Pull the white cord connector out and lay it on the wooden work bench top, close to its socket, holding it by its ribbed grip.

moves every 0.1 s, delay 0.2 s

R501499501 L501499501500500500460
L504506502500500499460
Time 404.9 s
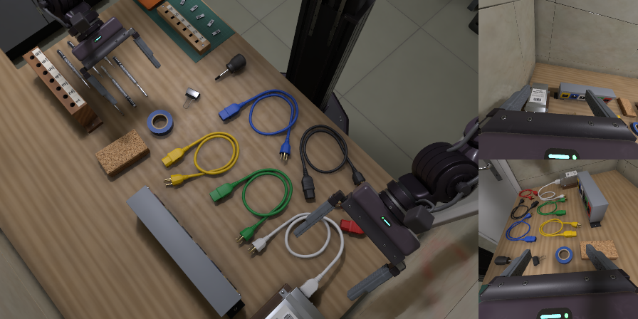C571 R448685353558561446427510433110e428592448 L536653259430547446435489575110e646612341

L509517504501500497460
L515530505502500495500
L520540505502500494465
L521547506502500493500
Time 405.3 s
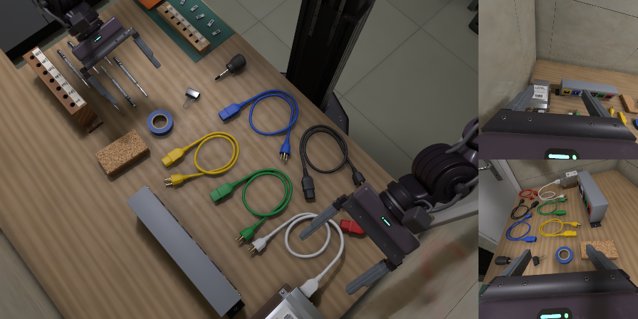C571 R448685353558561446427510433110e428592448 L539660260432551447435490575081e646611342

L519549505502500492500
L515549502502499492500e491512500
L511549499502499493500e486517499
L505544496502500493500e483518494
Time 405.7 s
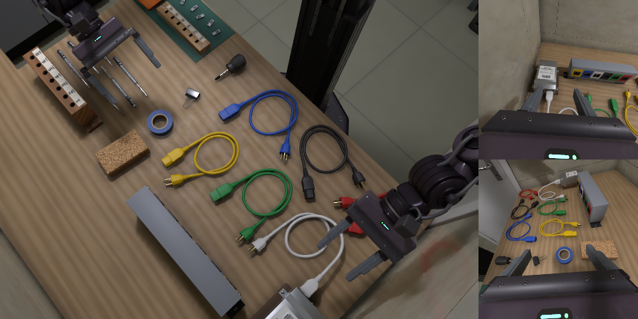C571 R449685353558561446427510433110e428592448 L547685261439561449433496574061e644614343

L498536492502500494500e480518491
L495524492501500496500
L496513495501500497500
L498505498
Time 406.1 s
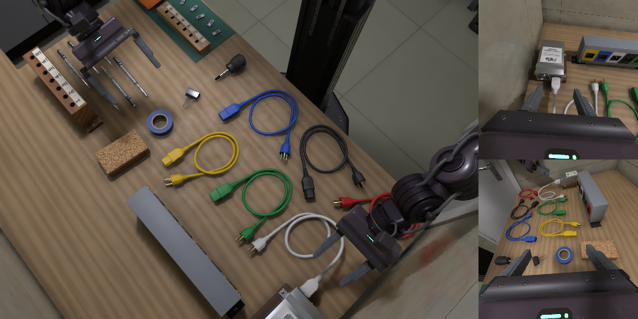C571 R448685353558561446427510433110e428592448 L546699258444566450433500575061e637621341

hold
hold
hold
hold
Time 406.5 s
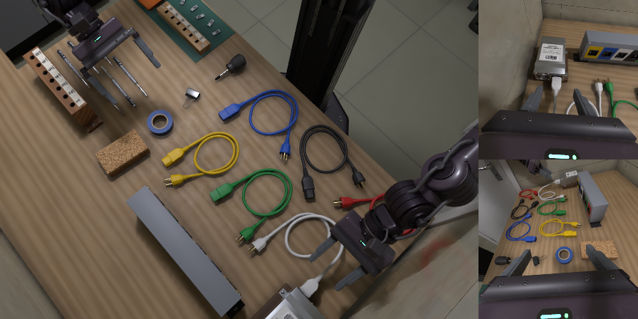C571 R449685353558561446427510433110e428592448 L546699257445567450433500574061e636622340

hold
hold
L501499501
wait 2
L501500500
L497506496
L492512491
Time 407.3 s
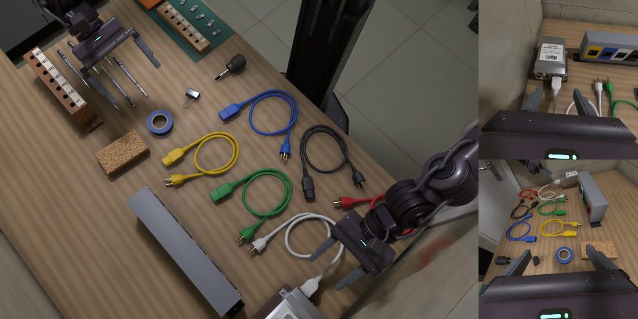C571 R449685353558561446427510433110e428592448 L546699257445567450433500574061e636622340

L489515488499499500500
L489516487
L491514490
L493509493
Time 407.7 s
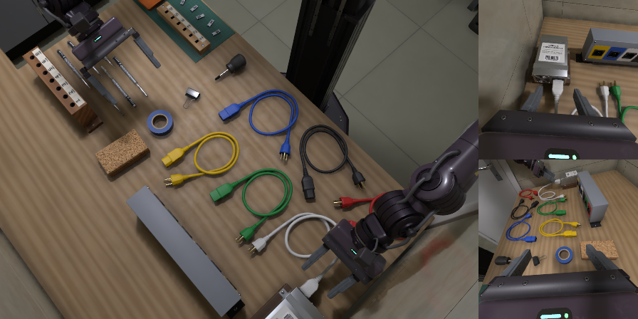C571 R448685353558561446427510433110e428592448 L542706252445567449433500574061e628627337

L496505496
L498503498
hold
L500499500
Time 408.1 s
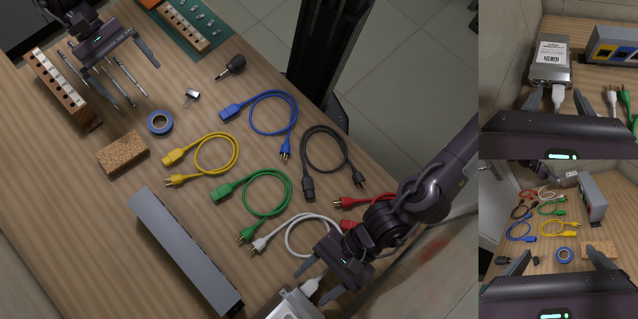C571 R449685353558561446427510433110e428592448 L539710250445567449433500574061e624629335

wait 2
L501500500500500500460
L501500500500500500460
L501499501500500500460
L501499501500500500460
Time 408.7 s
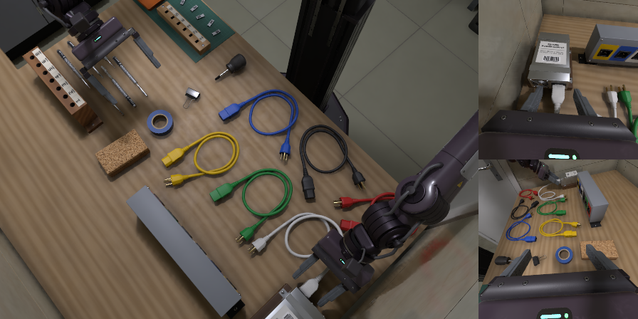C571 R448685353558561446427510433110e428592448 L539710249445567449432500574060e624629335

L501499501500500500460
hold
hold
hold
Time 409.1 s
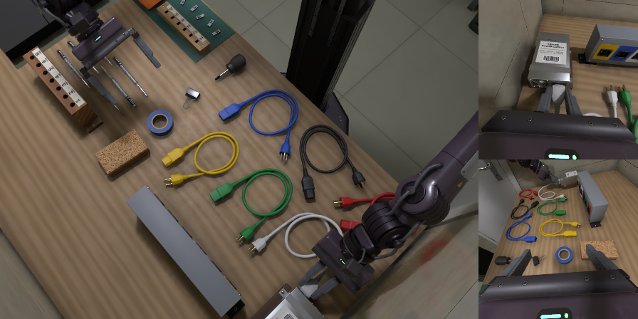C571 R448685353558561446427510433110e428592448 L539709249445567450433500574024e624629335

hold
L504499503
L507499506
L510499509
L514499513
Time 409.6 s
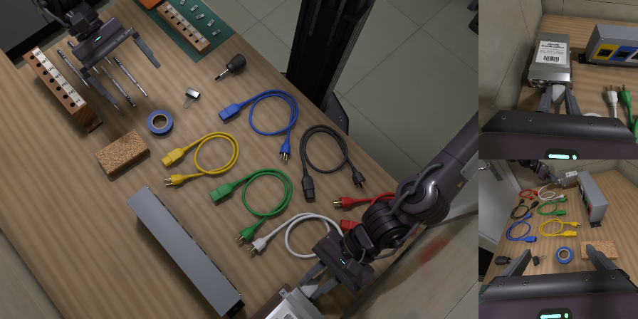C571 R448685353558561446427510433110e428592448 L539709249445566449433500574024e624629335

L518499517
L521500520
R503498503 L520503520e509497510
L513506512
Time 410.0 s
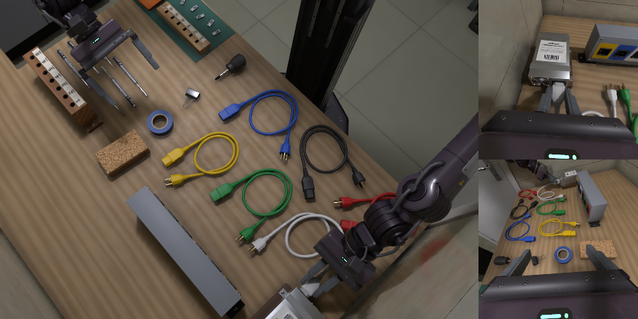C571 R448685353558561446427510433110e428592449 L544710254445567449432500574024e629627338

L508512506
L504515504
L502513503
L503509503
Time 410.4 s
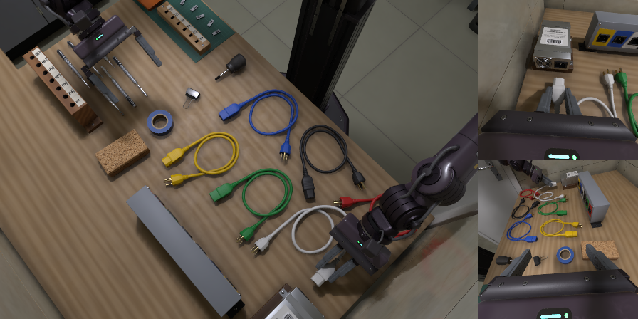C571 R449685353558561446427510433110e428593448 L549713258445567449432500574024e630627341

L503506503
L502504502
hold
hold
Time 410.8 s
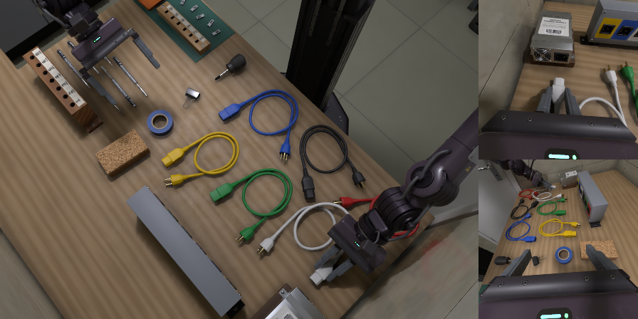C571 R448685353558561446427510433110e428592448 L549717259445567449432500574024e629628341

L501501501500500500536
hold
hold
hold
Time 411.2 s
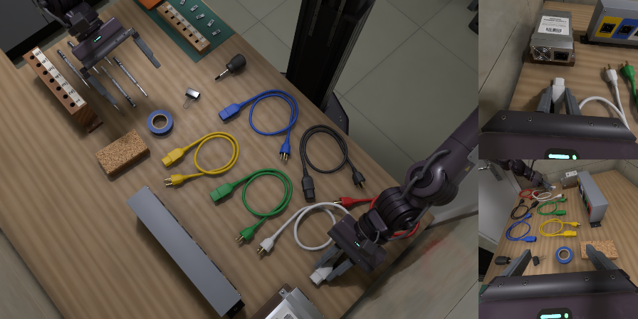C571 R448685353558561446427510433110e428592448 L549717258445567449432500574024e629628341

hold
L500498500
hold
hold
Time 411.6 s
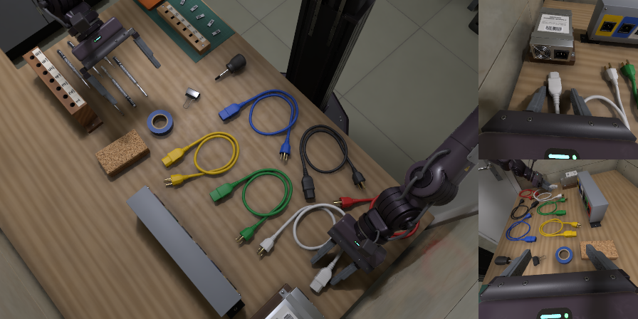C571 R448685353558561446427510433110e428592448 L549718259445567450432500574060e629628341

L501498501
L503491503
L505481505
L509470510
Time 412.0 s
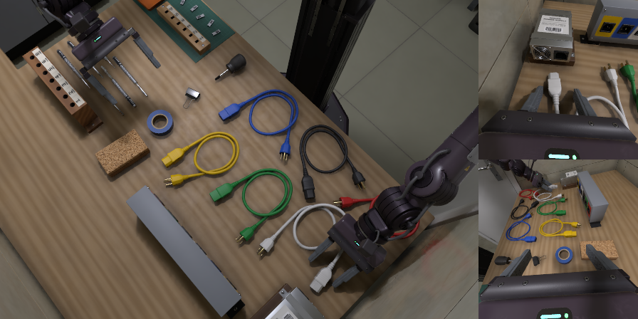C571 R448685353558561446427510433110e428592448 L549717259445567450432500574060e630627341

L511460514e528479509
L512456516e529475510
L512458517e526473508
L510466514
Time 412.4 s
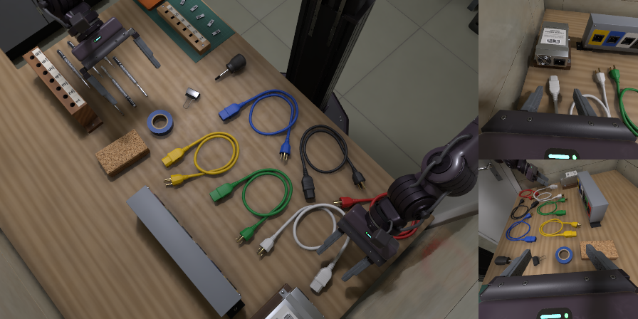C571 R449685353558561446427510433110e428593448 L553703263445567449432500574060e642618345

L507475511
L503486506
L501495502
hold
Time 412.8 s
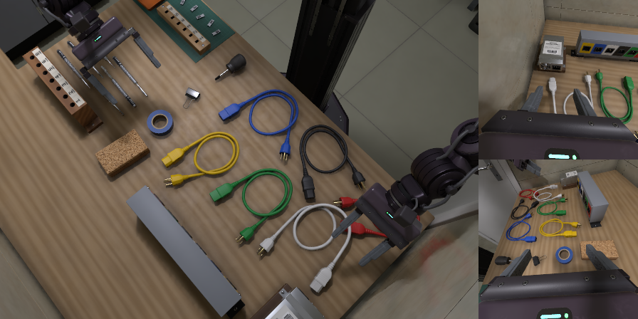C571 R448685353558561446427510433110e428593448 L557689269445567450432500574060e649609347

hold
hold
hold
hold
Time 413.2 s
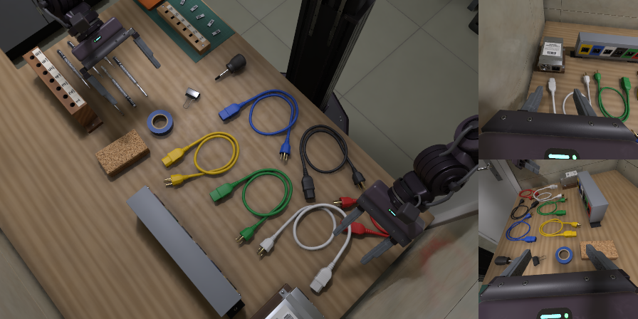C571 R448685353558561446427510433110e428592448 L557689269445567450433500574060e649609347

hold
hold
hold
hold
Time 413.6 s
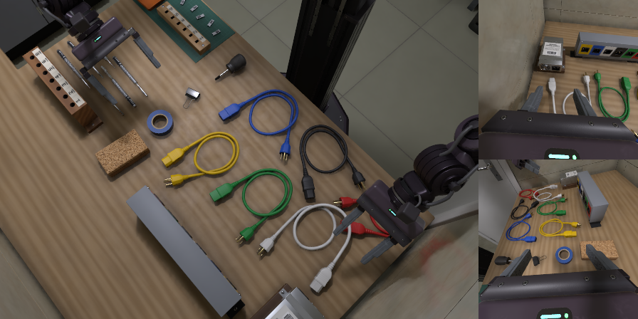C571 R448685353558561446427510433110e428592448 L557689269445567450432500574060e649609347

hold
hold
hold
hold
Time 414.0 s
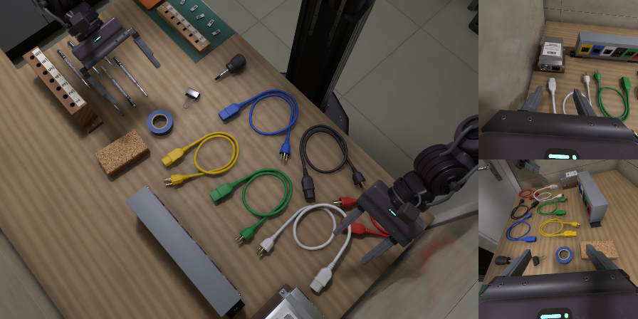C571 R448685353558561446427510433110e428592448 L557689269445567450432500574060e649609347

done
